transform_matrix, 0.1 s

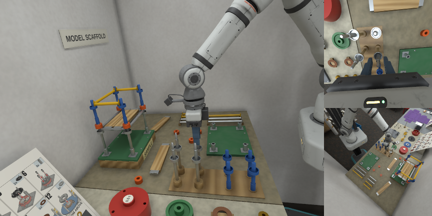R 495 301 959, 0 0 -100, 27 -96 0, 32. Base. Camera 263 864 1317, 50 -79 -35, -86 -49 -14
matrix: 0.962 0.273 -0.001 0.495 0.273 -0.962 -0.002 0.301 -0.002 0.002 -1.000 0.959; gripper: 0.032
base: 0.000 0.000 0.000

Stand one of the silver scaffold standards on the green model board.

matrix: 0.962 0.274 0.000 0.495 0.274 -0.962 -0.001 0.301 0.000 0.001 -1.000 0.943
